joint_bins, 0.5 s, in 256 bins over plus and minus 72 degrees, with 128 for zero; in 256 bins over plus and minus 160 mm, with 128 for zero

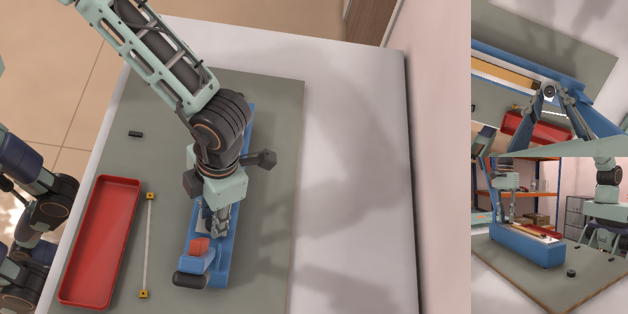R joints 0 44 -21 81 17 58 119, 592 -129 128, 0 1 -100, 59 -81 -1, 31. Torso joints 354. Base. Camera 635 -595 988, -2 58 -82, 99 14 7

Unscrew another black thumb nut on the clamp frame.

128 128 128 128 128 128 128 32 128 128 128 128
